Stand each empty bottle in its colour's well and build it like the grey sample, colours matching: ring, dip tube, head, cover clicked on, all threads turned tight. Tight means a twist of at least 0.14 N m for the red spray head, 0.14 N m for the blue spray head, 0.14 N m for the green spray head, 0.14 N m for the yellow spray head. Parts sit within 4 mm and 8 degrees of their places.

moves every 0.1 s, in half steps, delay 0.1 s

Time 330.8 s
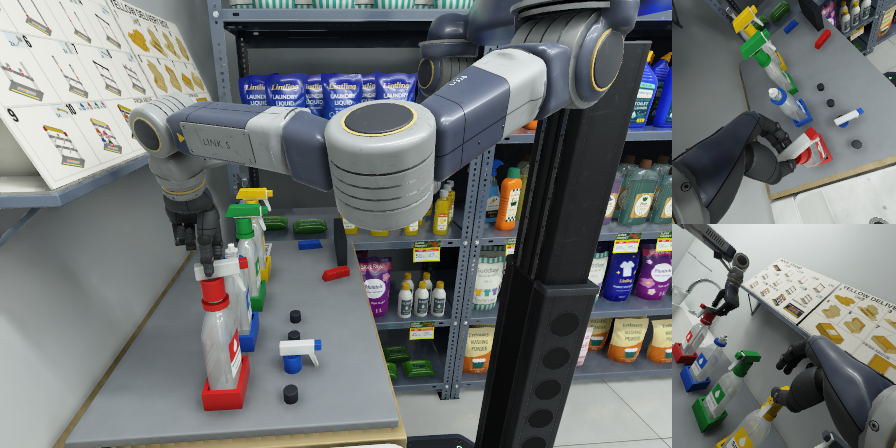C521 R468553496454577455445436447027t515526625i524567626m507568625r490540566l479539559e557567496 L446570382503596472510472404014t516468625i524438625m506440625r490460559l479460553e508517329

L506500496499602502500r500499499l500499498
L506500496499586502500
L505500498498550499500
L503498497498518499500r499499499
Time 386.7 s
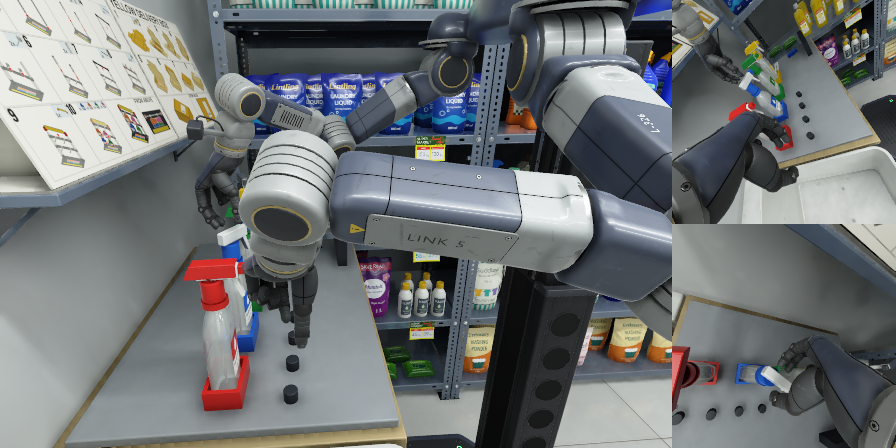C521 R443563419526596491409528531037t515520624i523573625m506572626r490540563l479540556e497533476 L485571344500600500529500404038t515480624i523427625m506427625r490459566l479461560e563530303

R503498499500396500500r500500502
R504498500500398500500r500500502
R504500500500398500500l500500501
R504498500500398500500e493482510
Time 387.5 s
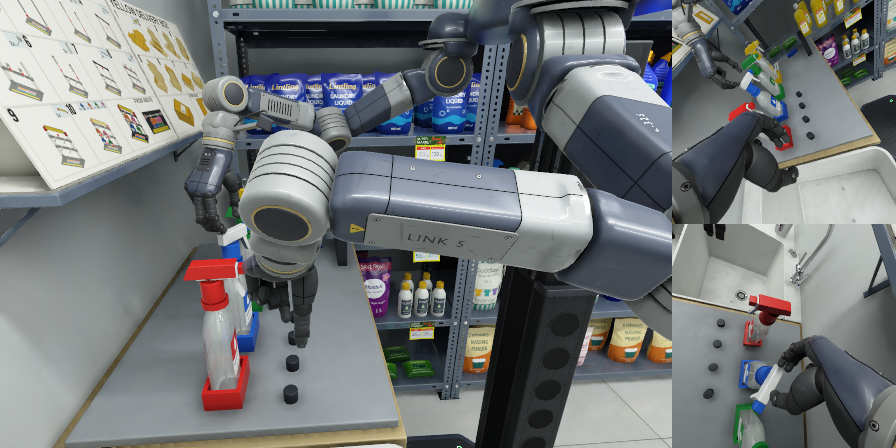C521 R443563419509596527467529410037t515521625i523573625m506572626r490540566l478539559e495528483 L485571344500600500529500404038t515480624i523427625m506427625r490459566l479461560e563530303

R507498505499396502500
R507500503500396500500
R507498503500398500500e484456456
R507498505500408500500
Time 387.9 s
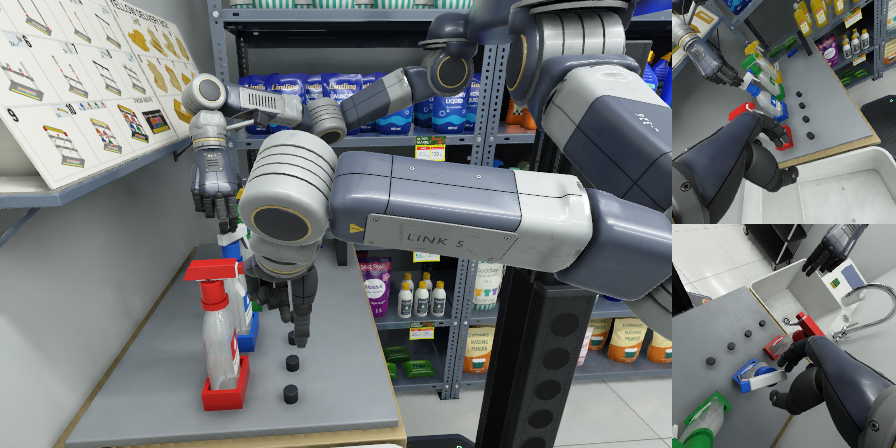C521 R443563419488596525539528412037t515521625i523573625m506572626r490540566l479539560e492522476 L485571344500600500529500404038t515480624i523427625m506427625r490459566l479461560e563530303

R504498506500422500500
R504498506500454500500
hold
hold
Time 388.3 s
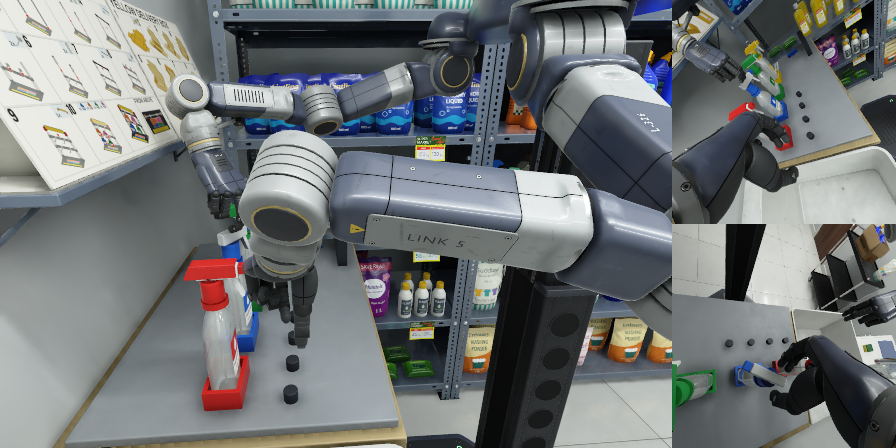C521 R443563418477596515580528446037t515521625i523573625m506572626r490540566l479539560e490515469 L485571344500600500529500404038t515480624i523427625m506427625r490459566l479461560e563530303

R503500503
R503502503499498502500t500505500i501496500m500495500
R503518503500488500500i501495500
R503532503500482500500t500505500i500495500m500494500
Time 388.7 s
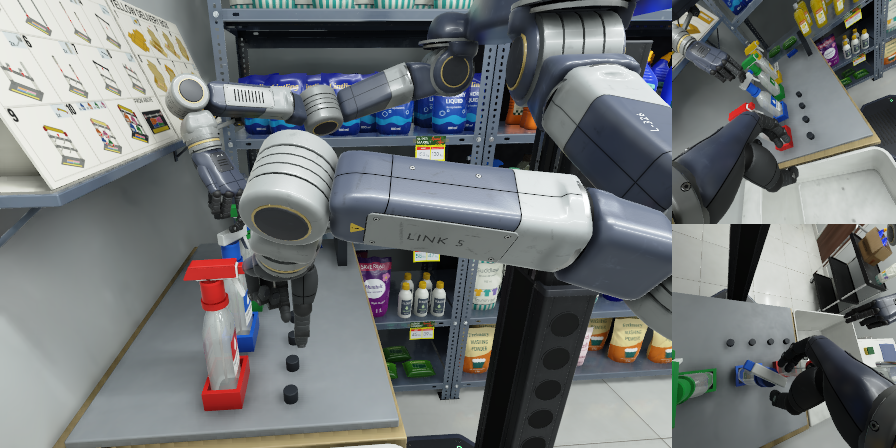C521 R443563419476596515580528447035t515522625i523572625m506571626r490540566l479539560e490516470 L485571344500600500529500404038t515480624i523427625m506427625r490459566l479461560e563530303

R501534503500486500500t500505500i500494500m500494500
R503528503t500504500i500494500m500494500
R503516503t500505500i500494500m500494500
R503506503499504502500t500504500i500494500m500494500
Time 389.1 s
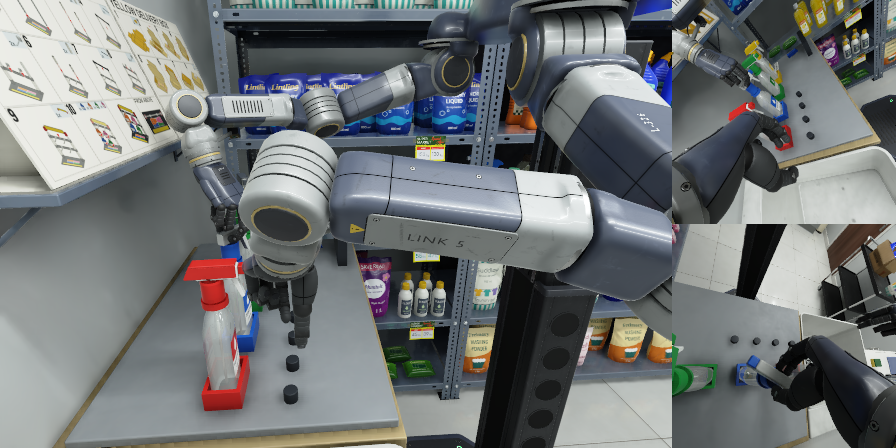C521 R443570419475596513585528455021t515528625i524564626m506564626r490540566l479539560e491517467 L485571344500600500529500404038t515480624i523427625m506427625r490459566l479461560e563530303

R504502502499524502500t500500499i500494500m500500499
R502502501500550500500t500502499i500498499m500498499
R499502502500576500500t502514496i499496498m500494497r500501499l500501499e505520535
R499500502500592500500t504525493i498493497m499488496r500500497l500500497
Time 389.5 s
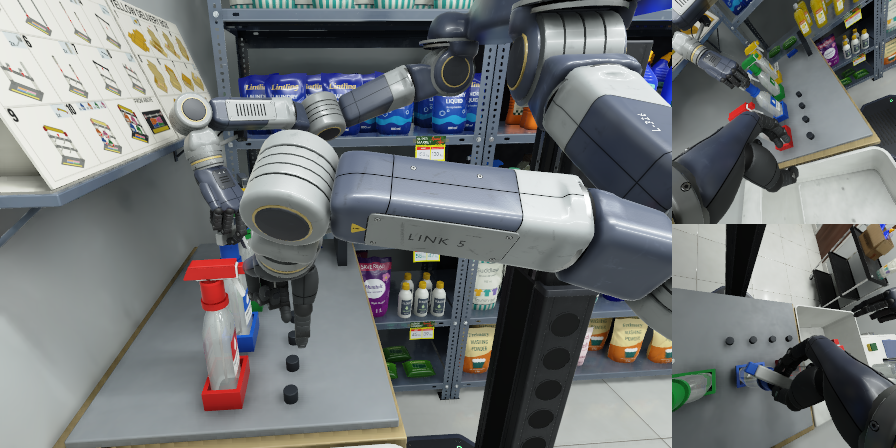C521 R443571419478596517575528440017t514527624i524558626m506561625r490540566l479539560e491520470 L485571344500600500529500404038t515480624i523427625m506427625r490459566l479461560e563530303

R499500502500592500500t505531489i498489496m499485494l501500497
R499500502499584502500i498488496r500500497l501500497
R501500503499576502500t503528489m499485493r500500497l501501497
R501500503500572500500r500500497
